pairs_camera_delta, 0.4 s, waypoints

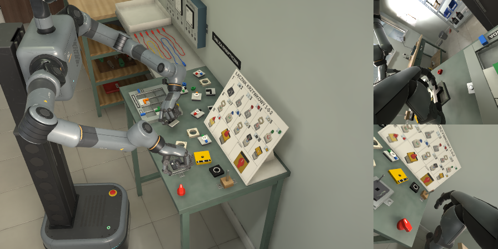R -25 170 1522, 18 90 40, 96 -25 12, 39, tips 17 8 116, 27 84 117, 6 44 75, -13 40 67. L -62 -13 1858, 29 86 42, 58 -51 64, 25, tips 17 -18 108, 27 -75 108, 6 -44 65, -13 -41 57. Camera 1292, -1 -74 -67

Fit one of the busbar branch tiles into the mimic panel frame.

R: position x=+0 y=-1 z=+0 grip=-1 thumb thumb_x=+0 thumb_y=+0 thumb_z=+0 index index_x=+0 index_y=+0 index_z=+0 middle middle_x=+0 middle_y=+0 middle_z=-1 ring ring_x=+0 ring_y=+0 ring_z=+0 | L: position x=-13 y=-53 z=+26 rotation rx=-0.2 ry=-11.9 rz=-10.4 grip=-15 thumb thumb_x=+1 thumb_y=-6 thumb_z=-1 index index_x=+0 index_y=+6 index_z=-2 middle middle_x=+0 middle_y=+0 middle_z=+0 ring ring_x=+0 ring_y=-1 ring_z=-1
